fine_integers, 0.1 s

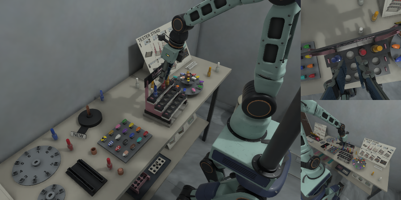R 441 -20 218, 25 3 -97, 7 -100 -1, 23. Base. Camera -21 687 796, 46 -60 -65, -79 -61 0
44064,-2036,21807,-30953,-1005,-3959,2299,0,0,0

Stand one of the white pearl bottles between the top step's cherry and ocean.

43307,-6998,21152,-30938,-931,-3899,3221,-22,22,0
